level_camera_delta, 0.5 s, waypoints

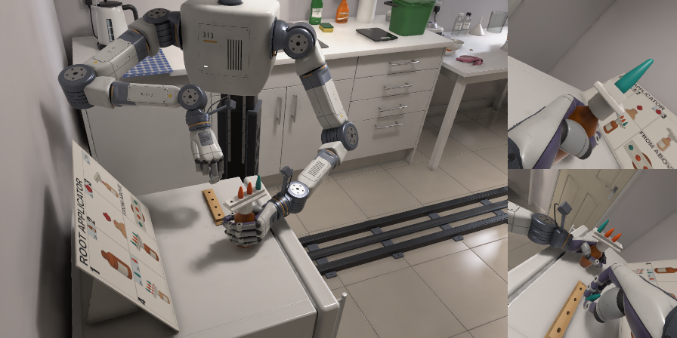R -92 677 926, 0 100 0, 41 0 -91, 4, tips 15 35 124, 23 53 125, 6 56 126, -10 40 58, -21 40 52. L -47 716 781, -99 6 -10, -9 5 99, 0, tips 16 -35 121, 20 -54 122, 5 -45 120, -12 -49 119, -28 -62 108. Base. Camera 1638, 2 57 82, 100 -3 0

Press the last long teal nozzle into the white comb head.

R535424400500500500496t501515495i499494497m500490496r500501499l500502498 L500504500501500500500t499476491i500512496r500500500l501502500 B500500500
